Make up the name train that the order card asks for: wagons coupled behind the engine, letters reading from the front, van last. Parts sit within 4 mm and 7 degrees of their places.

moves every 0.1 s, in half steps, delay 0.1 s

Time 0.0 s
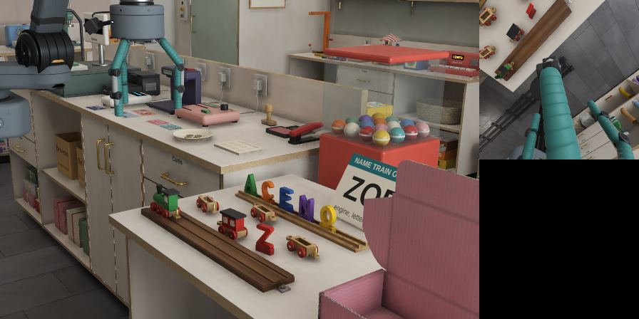C516 R451557543499600500558500418128e409469583

hold
B500497500
B500488500
B500476500
B500464500
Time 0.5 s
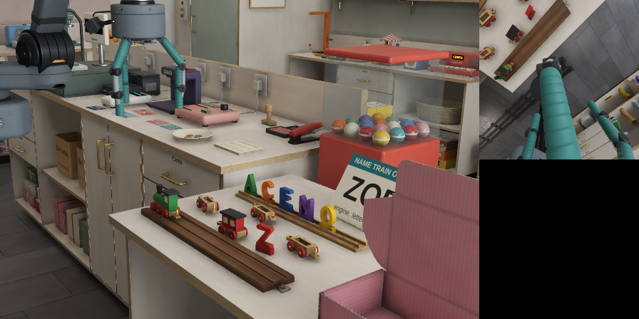C516 R452557541500600499558499418128e410469581

B501454500
B501446500
B500440500
B500437500
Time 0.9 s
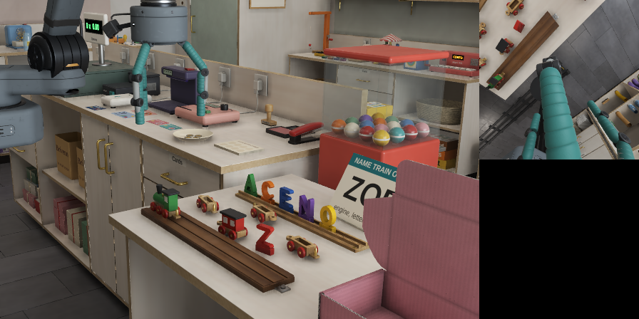C516 R463557526500600499558500418128e421469566

B500436500
B501437500
B501440499
B500446499
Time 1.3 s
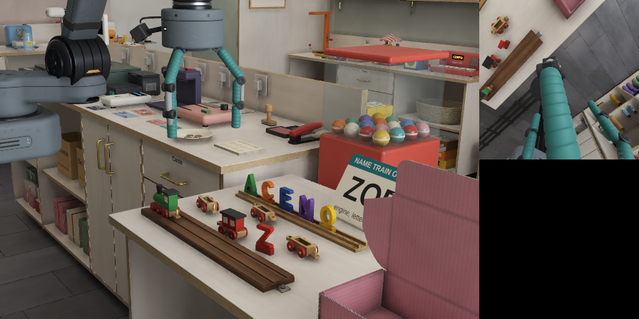C516 R481557500499600500558500418128e438469543

B500454500
B500463500
B500474500
B500486500
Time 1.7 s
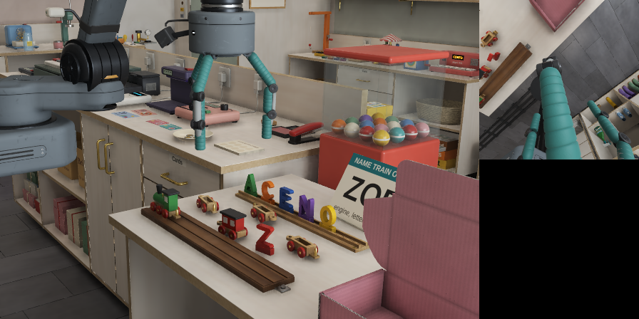C516 R492558485499600500558500418128e450469526

hold
hold
hold
hold
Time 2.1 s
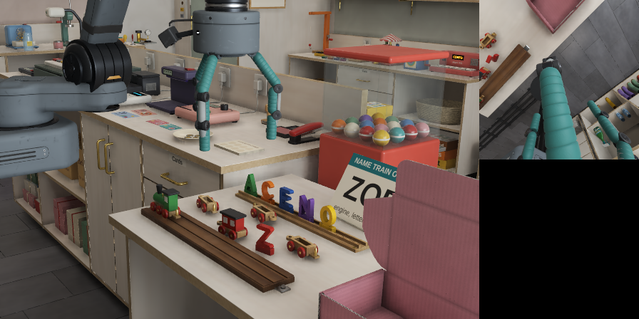C516 R493557483499600500558500418128e452469523

hold
hold
hold
hold
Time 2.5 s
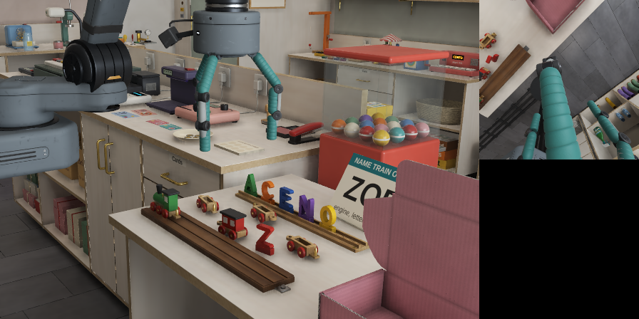C516 R493557483499600500558500418128e452469523

R500506500e500506500
R500520500e500518500
R500532500e500532500
R500544500e500540500
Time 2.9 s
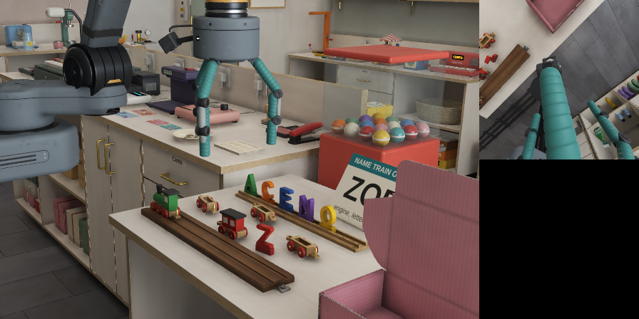C516 R493560483499600500558500418128e452471523

R500552500e502544500
R500548500e502544500
R500544500e500542500
R500540500e500540500
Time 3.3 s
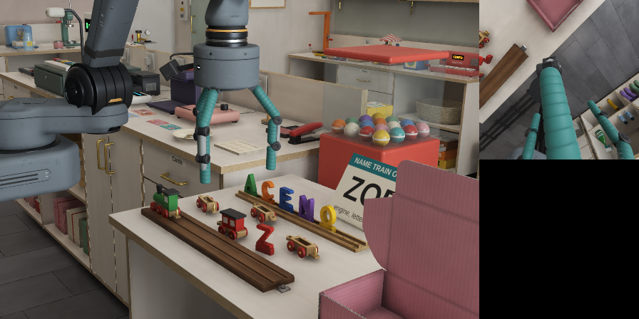C516 R494571483499600500558500418128e452480523

R500540500e500540500
R500538500e500540500
R500540500e500540500
R500538498e500540500
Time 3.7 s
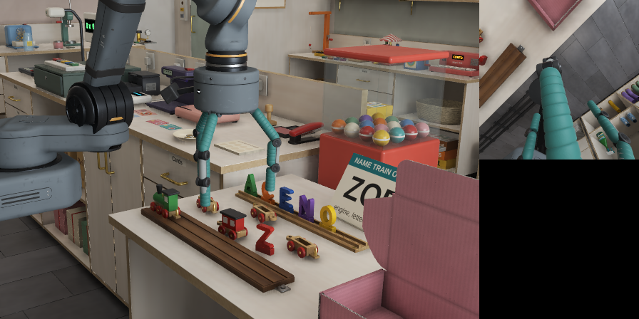C516 R493579483499600500558500418128e452489523

R500538500e500540500
R500538500e500540500
R500532500e498538500
R500520500e496532500
